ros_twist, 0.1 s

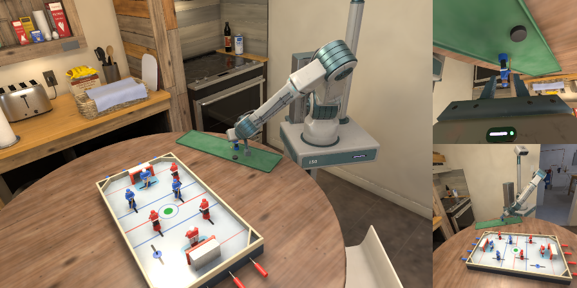R 55 -374 1025, -76 -14 -64, 18 -98 0, 38. Base. Camera 1148 -494 1677, -85 3 -52, 8 99 -8

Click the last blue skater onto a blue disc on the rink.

twist: {linear: {x: 0.001, y: -0.002, z: -0.004}, angular: {x: 0.00, y: 0.00, z: 0.00}}
gripper: {position: 0.000}
cmd_vel: {linear: {x: 0.000, y: 0.000}, angular: {z: 0.00}}
